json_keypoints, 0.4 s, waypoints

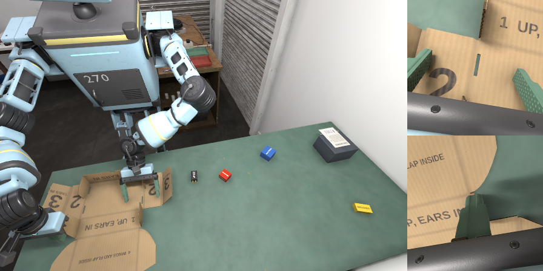R 651 -126 73, 6 -1 -100, 2 -100 1, 0. L 521 100 18, 61 1 -79, 2 -100 0, 110. Base. Camera 867 305 701, -68 9 -73, 14 99 -1
{"right": {"points": [644.0, -125.8, 192.6, 650.7, -116.4, 72.7, 651.0, -136.4, 72.8]}, "left": {"points": [448.0, 98.6, 113.5, 522.2, 35.0, 18.3, 519.7, 164.8, 18.2]}, "base": [0.0, 0.0, 0.000]}

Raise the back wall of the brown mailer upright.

{"right": {"points": [643.1, -125.5, 168.5, 650.6, -116.4, 48.7, 651.0, -136.4, 48.9]}, "left": {"points": [444.2, 99.7, 97.5, 519.4, 35.3, 3.6, 518.0, 165.3, 3.2]}, "base": [0.1, 0.0, 0.000]}
